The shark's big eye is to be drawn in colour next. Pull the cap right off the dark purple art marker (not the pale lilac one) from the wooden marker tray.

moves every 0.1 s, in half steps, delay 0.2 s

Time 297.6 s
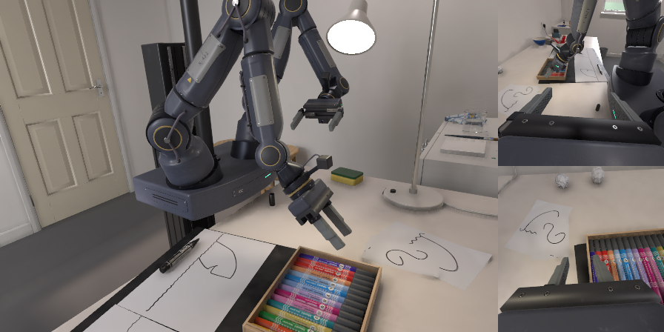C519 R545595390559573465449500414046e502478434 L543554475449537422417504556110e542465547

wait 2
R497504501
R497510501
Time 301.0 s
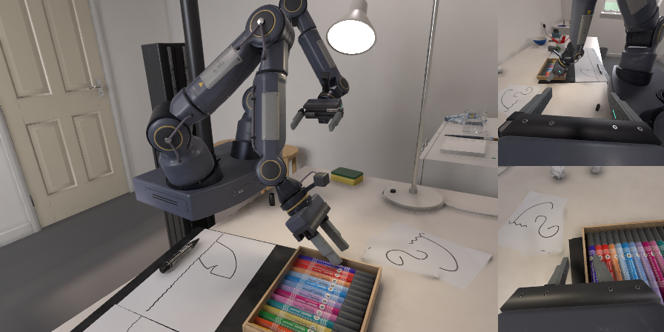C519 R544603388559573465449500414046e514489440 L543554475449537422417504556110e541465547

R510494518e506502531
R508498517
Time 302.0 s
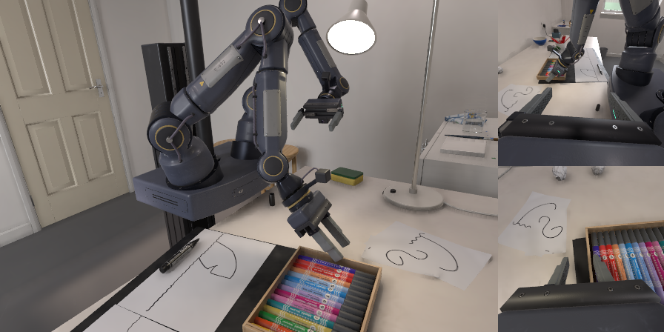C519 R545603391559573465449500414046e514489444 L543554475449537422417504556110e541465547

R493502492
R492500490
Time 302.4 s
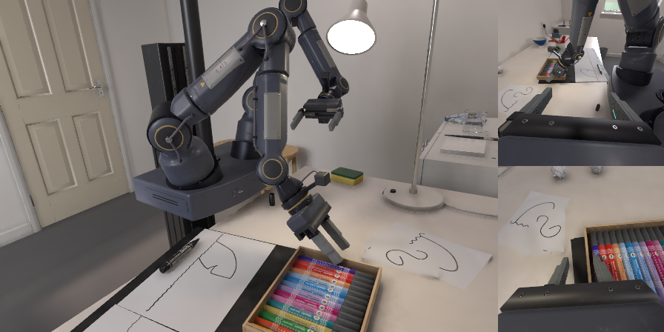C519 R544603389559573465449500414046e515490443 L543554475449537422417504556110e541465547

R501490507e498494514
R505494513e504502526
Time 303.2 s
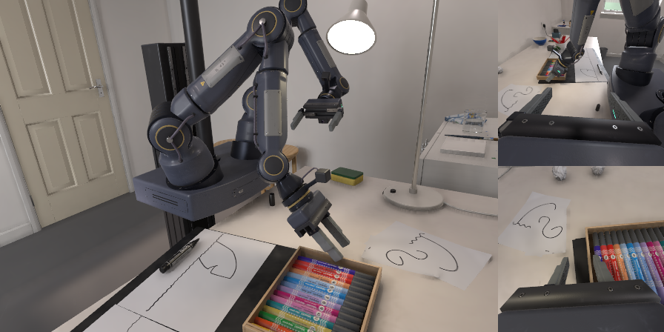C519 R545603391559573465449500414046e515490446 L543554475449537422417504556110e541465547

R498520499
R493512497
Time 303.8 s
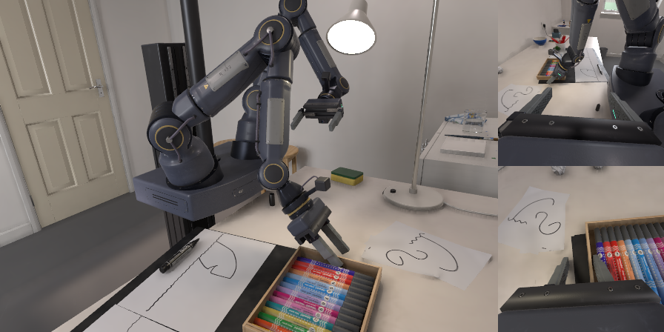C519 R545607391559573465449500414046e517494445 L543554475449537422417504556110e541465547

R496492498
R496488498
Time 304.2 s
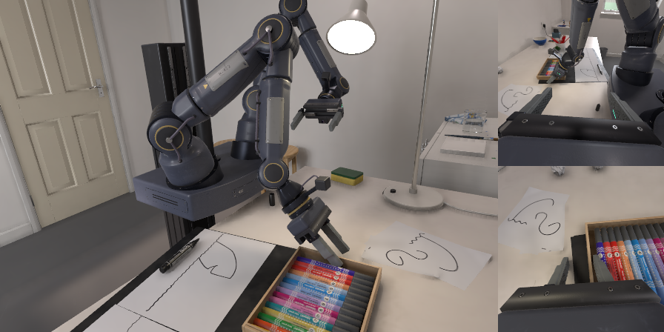C519 R545606390559573465449500414046e517494445 L543554475449537422417504556110e541465547

R497488497
R497488497
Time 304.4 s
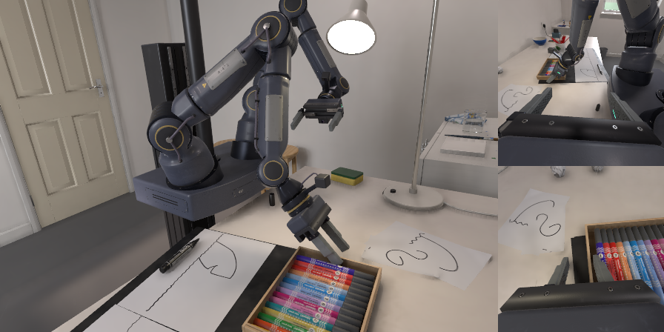C519 R544604390559573465449500414046e516491445 L543554475449537422417504556110e541465547

R495488496
R494488495
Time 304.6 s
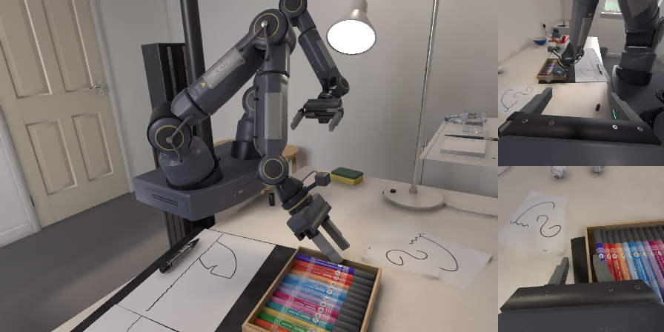C519 R544603390559573465449500414046e515491445 L543554475449537422417504556110e541465547

R493490492
R493490490
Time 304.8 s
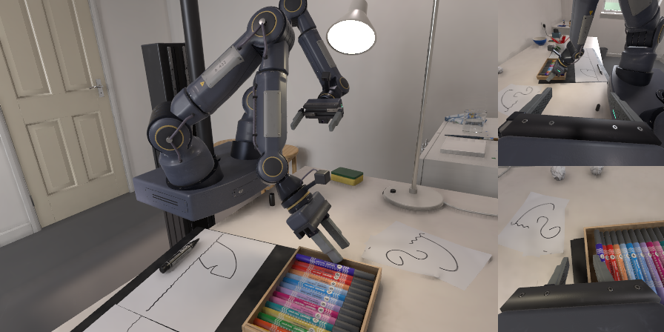C519 R544602389559573465449500414046e514490444 L543554475449537422417504556110e541465547

R492492490
R492494490
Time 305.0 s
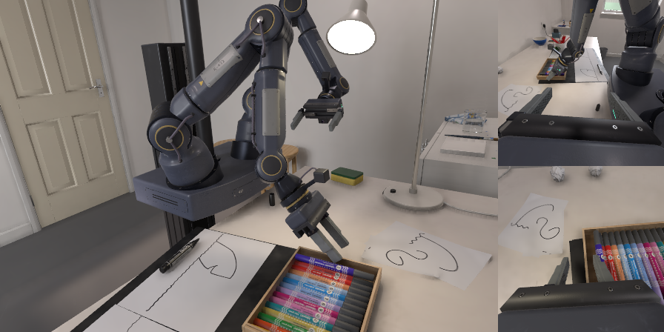C519 R543601388559573465449500414046e513489444 L543554475449537422417504556110e541465547

R491496487
R489498486
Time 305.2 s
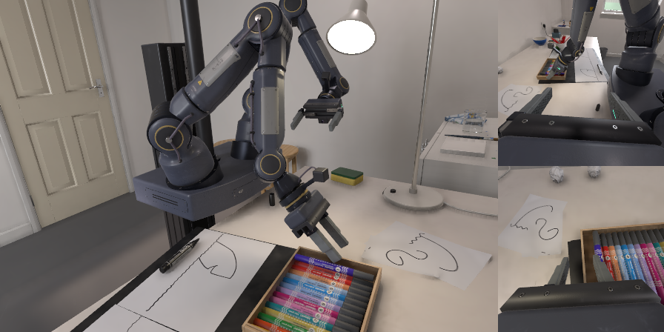C519 R543600387559573465449500414046e512488443 L543554475449537422417504556110e541465547

R490500484
R491502487
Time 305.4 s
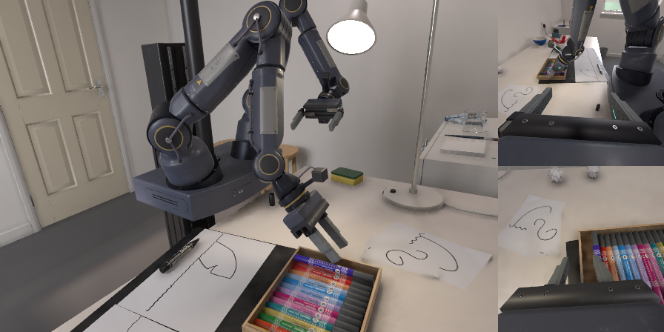C519 R542600386559573465449500414046e512487441 L543554475449537422417504556110e541465547

R492500488
R492494488
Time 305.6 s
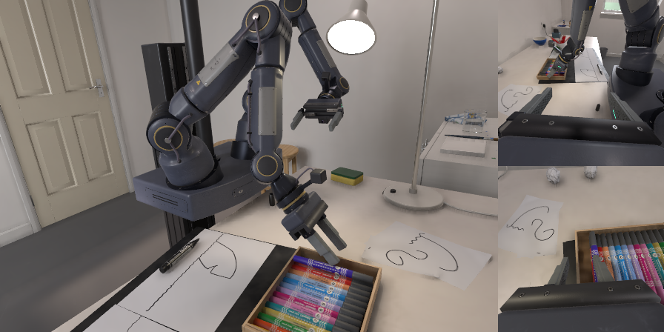C519 R541600384559573465449500414046e512487440 L543554475449537422417504556110e541465547

R489488486
R476486480
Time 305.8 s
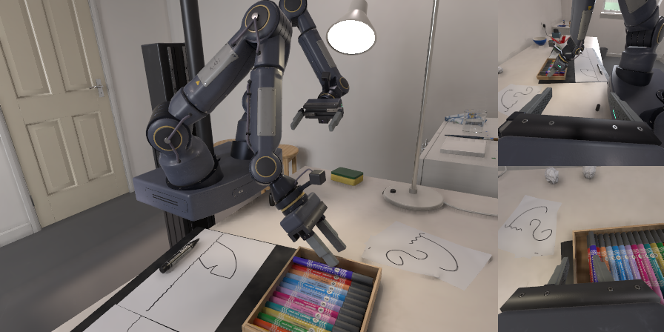C519 R540600383559573465449500414046e512487438 L543554475449537422417504556110e541465547

R464490473
R471496478
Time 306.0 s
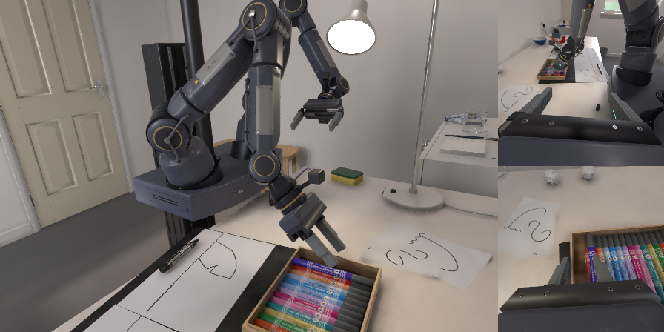C519 R539599382559573465449500414046e510486437 L543554475449537422417504556110e541465547

R484500491
R494502499
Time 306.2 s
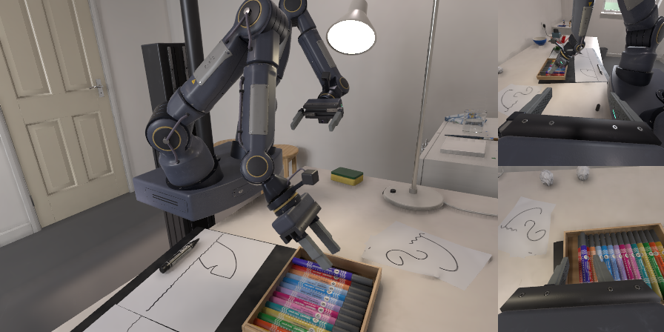C519 R535598378559573465449500414046e509485433 L543554475449537422417504556110e541465547

hold
hold
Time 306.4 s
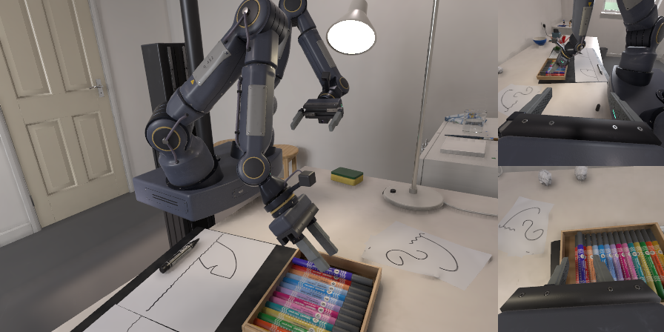C519 R534598378559573465449500414046e508485432 L543554475449537422417504556110e541465547

hold
R499508502
R499518502
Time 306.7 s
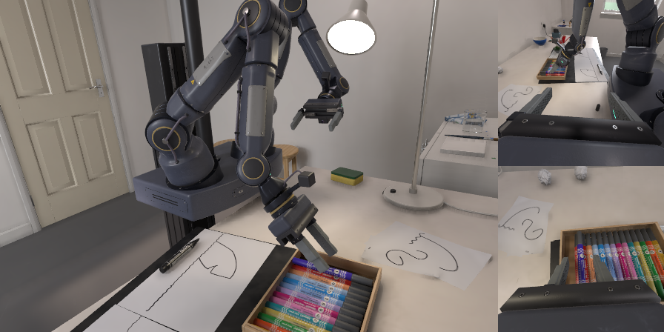C519 R534598378559573465449500414046e508485432 L543554475449537422417504556110e541465547

R497522501
R497516501
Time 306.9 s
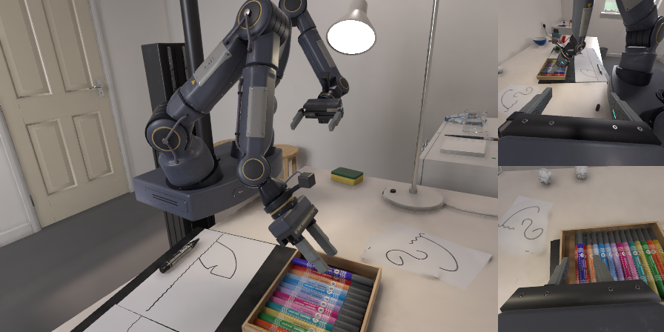C519 R534599378559573465449500414046e509486432 L543554475449537422417504556110e541465547

R497510501
R500506500
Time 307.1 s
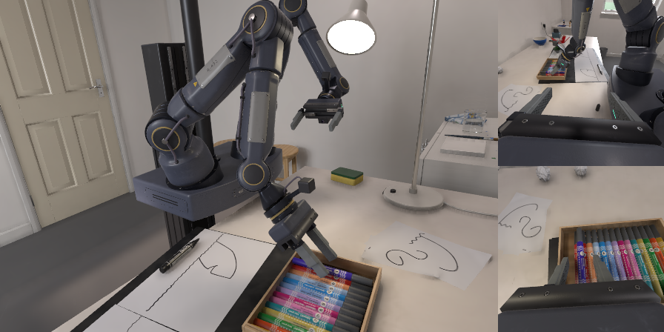C519 R534602378559573465449500414046e511488431 L543554475449537422417504556110e541465547

hold
hold
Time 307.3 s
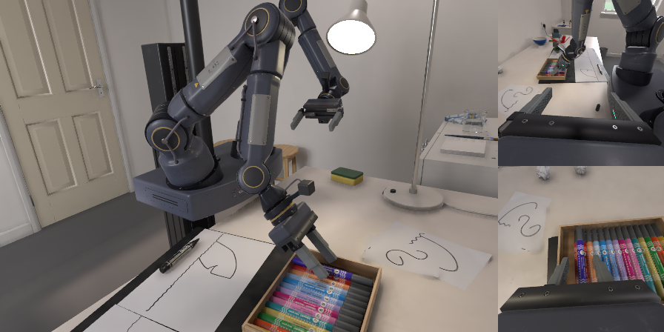C519 R534603378559573465449500414046e512489431 L543554475449537422417504556110e541465547

R497498501
hold
R497498501500500500460
R498498499500500500460
R498500499500500500460
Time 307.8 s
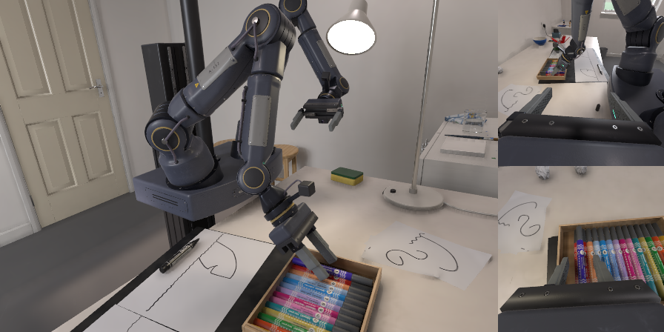C519 R534603378559573465449500414046e512490431 L543554475449537422417504556110e541465547

hold
hold
R497498501500500500468
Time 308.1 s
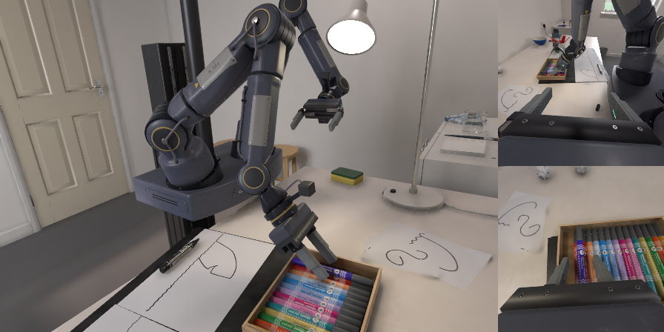C519 R534603378559573465449500414032e512490431 L543554475449537422417504556110e541465547

hold
hold
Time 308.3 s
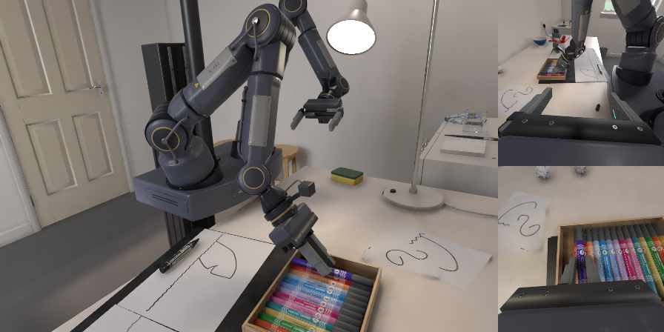C519 R534603378559573465449500414014e512490431 L543554475449537422417504556110e541465547

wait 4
R499480506500498500500 L507514484503502497460
R499460513500492500500e473462512 L517528468508504493460
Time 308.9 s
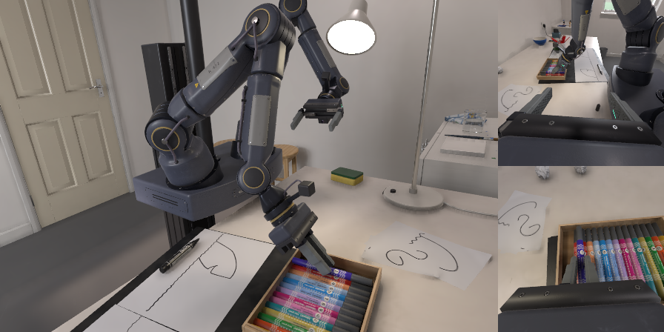C519 R534603378559573465449500414013e512490431 L543554475449537422417504556110e541465547

R497454525500480500500 L517534462510506492460
R495460535500468500500 L517534464510506492460
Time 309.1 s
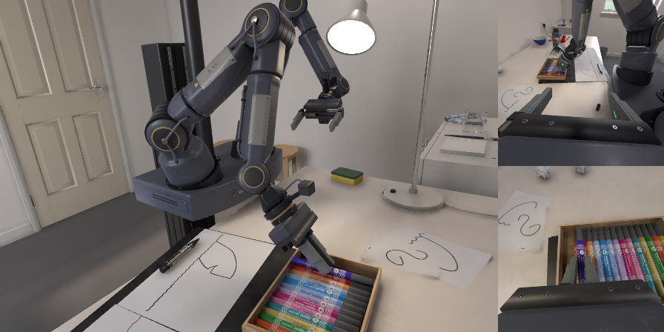C519 R534600379559573466450500413013e509486432 L545556473449539424418504557110e545466544

R496466547500460500500 L516536465510506492460
R496472553501460498500 L513536466510506492463
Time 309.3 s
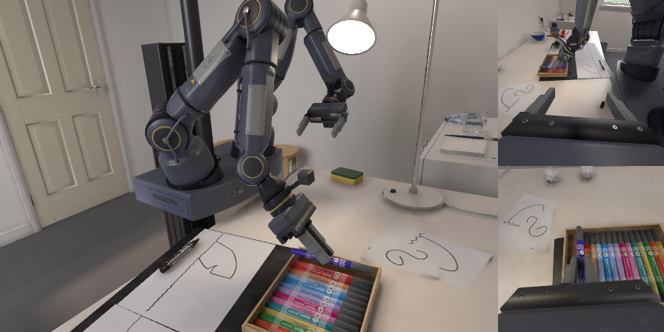C519 R534597381561573469455500411013e507484432 L546558470448542426419504559092e547467543

R495476559501460498500 L511536467510506492500
R492482565500462500500 L510534469510504492500
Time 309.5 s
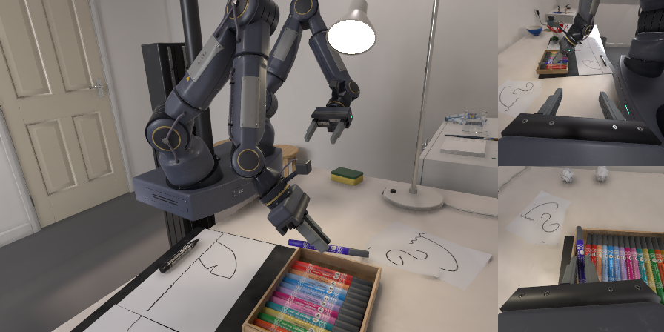C519 R534593386564573478468500405013e503479431 L548562466448547429421504561063e551469540

R491486568500462500500 L506534472510504492500
R491488573500460500500e485488509 L504534473510506492500
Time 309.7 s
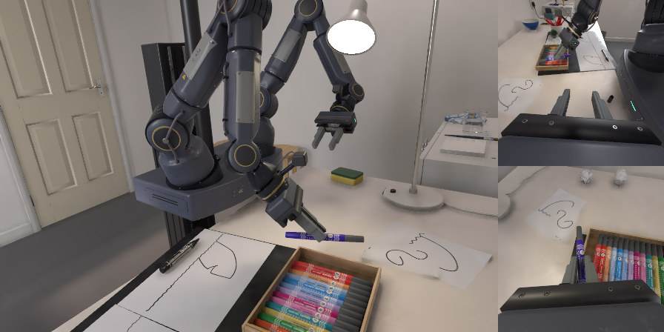C519 R533590393568573490485500401013e498475431 L550567461447552433423504563040e556471535

R490492570502460501500e491492509 L504534473510506492500
R490496570502462501500 L500534476510506492500
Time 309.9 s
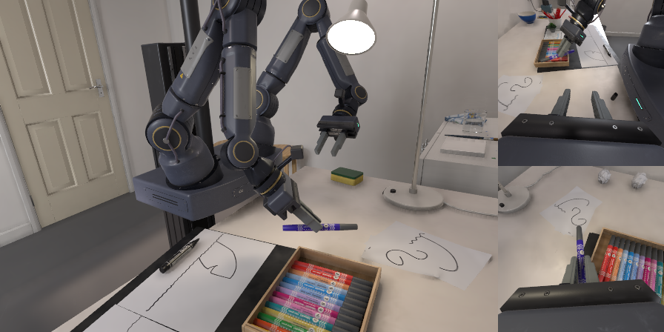C519 R532589401568573499499500400013e496474431 L550571458448556436424503565040e559473531

R488500569500460500500 L497536477510504492500
R490502566501460498500 L497536479510504492500
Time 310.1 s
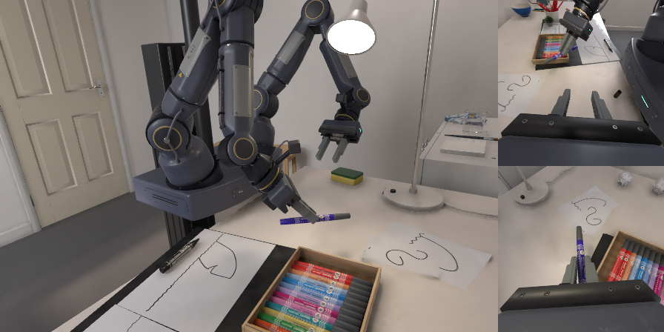C519 R532588406568573507510500401013e495473432 L551574456448559438425503566040e560474529

R490504561501460498500 L495536478510506492500
R490506555500460500500 L492534479510506492500
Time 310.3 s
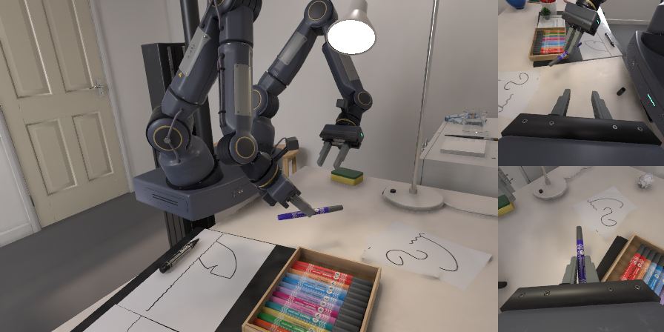C519 R531588414566573516524500403013e495473433 L551578454448562442427503568040e561475525

R490508546500460500500 L489534482510506493500
R491510538502462501500e520516500 L490534484510506493500
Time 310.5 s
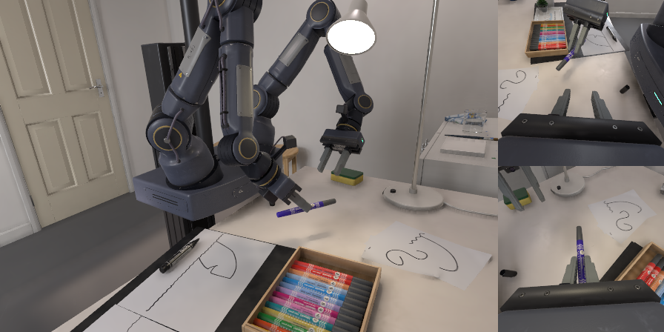C519 R530589420563573526538500407013e495473433 L550582451449566445428502570040e563477521

R493510525502468501500e522518499 L488530488510504493500
R493508515500474500500 L488522492507504494500
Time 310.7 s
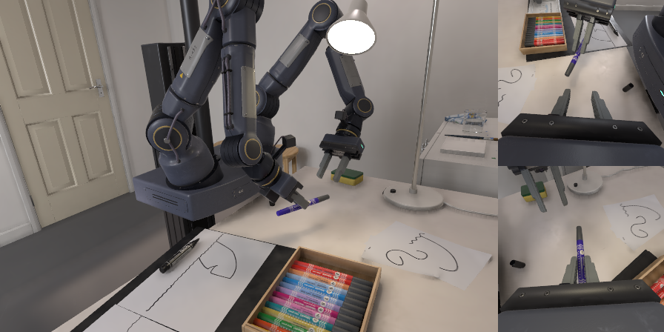C519 R529590425559573535551500414013e496474433 L549585449449569449430501571040e564478517

R494504508500484500500 L491514496504502495500
R498502504500490500500 L495508496
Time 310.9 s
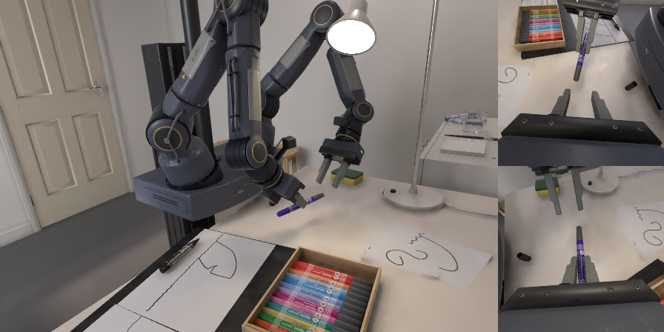C519 R528591428553573543563500422013e499476432 L548590447450573453431500573040e564480512

R499500502 L496502498503500499500
hold
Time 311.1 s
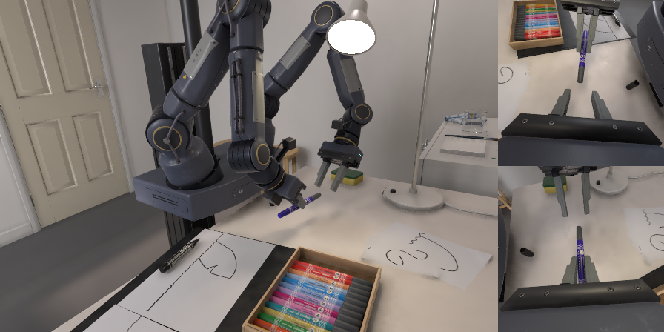C519 R528592429551573545566500425013e500477432 L548591447450574454432500573040e564480512

hold
hold
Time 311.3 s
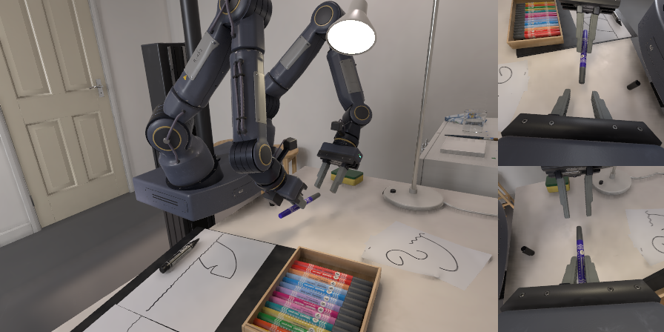C519 R528592429550573547568500427013e500477432 L547591447451574455432500573040e564480511

hold
hold
L497498501
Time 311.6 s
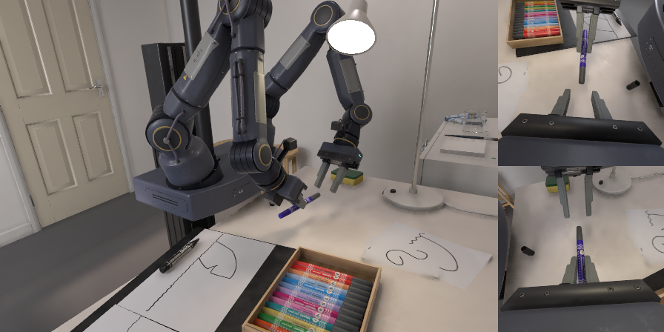C519 R528592429550573547568500427013e500477432 L547591447451574455432499573040e564480511

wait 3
L482502487
L467504472
L459504466
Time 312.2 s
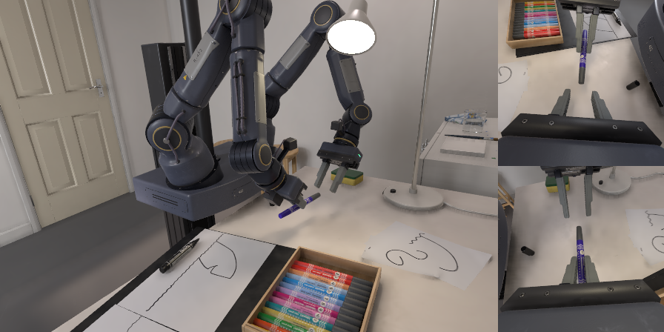C519 R528592429550573547568500427013e500477432 L547591447451574455432499573040e564480511

L463502470
L471502478
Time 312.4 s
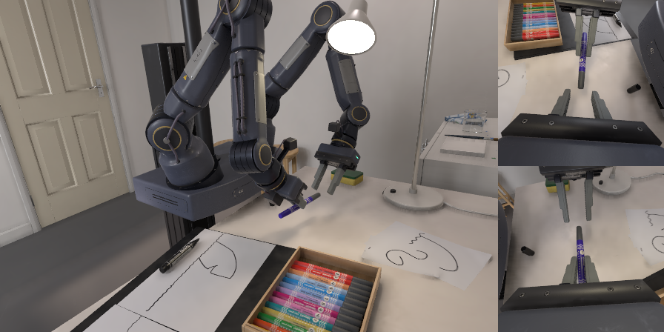C519 R528592429550573547568500427013e500477432 L543592443451574455432499573040e563480507

L482502485
L492500494
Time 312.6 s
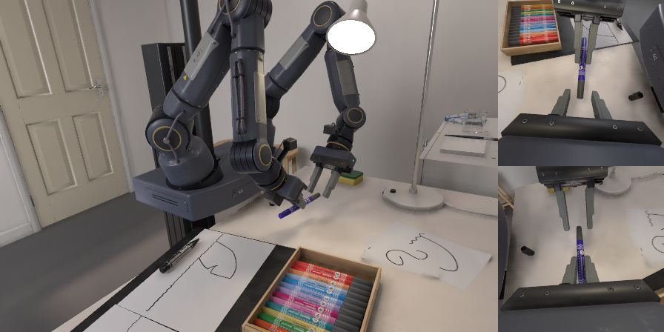C519 R528592429550573547568500427013e500477432 L540592440451574455432499573040e563481506

L496498498
hold
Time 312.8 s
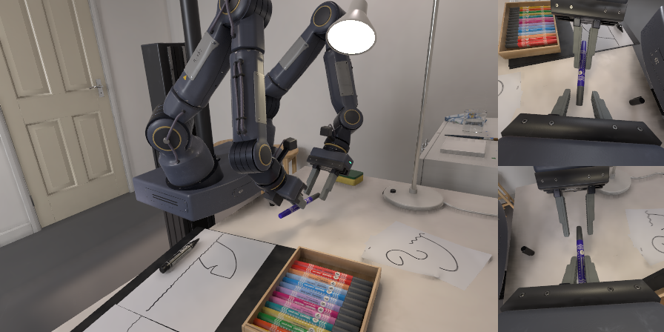C519 R528592429550573547568500427013e500477432 L538592438451574455432499573040e563481504

hold
L499498502498500499460
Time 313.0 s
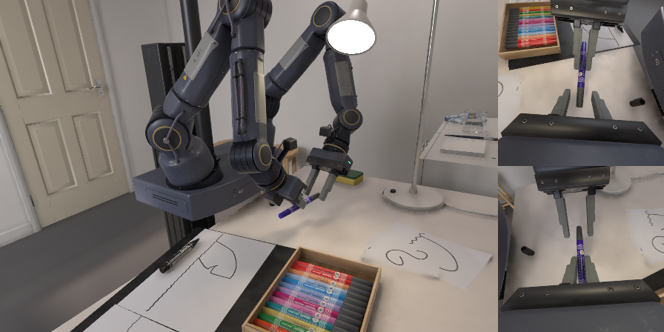C519 R528592429550573547568500427013e500477432 L538592438451574455432499573040e563481504

hold
hold
hold
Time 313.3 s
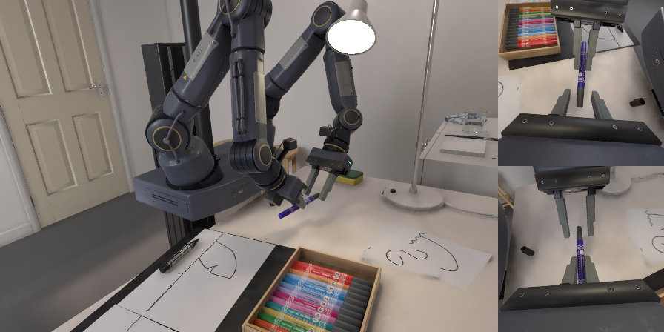C519 R528592429550573547568500427013e500477432 L538592438451574455432500573040e563481505

hold
L497500501
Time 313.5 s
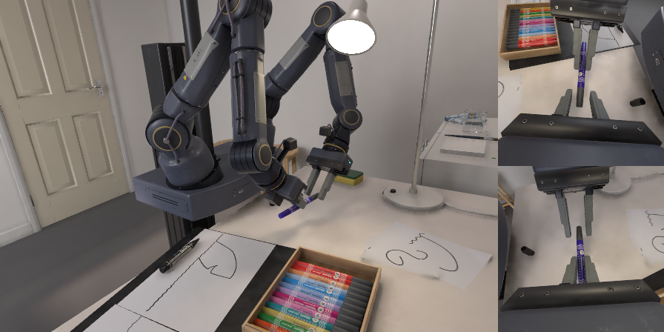C519 R528592429550573547568500427013e500477432 L538592438451574454432500573026e563481505

hold
hold
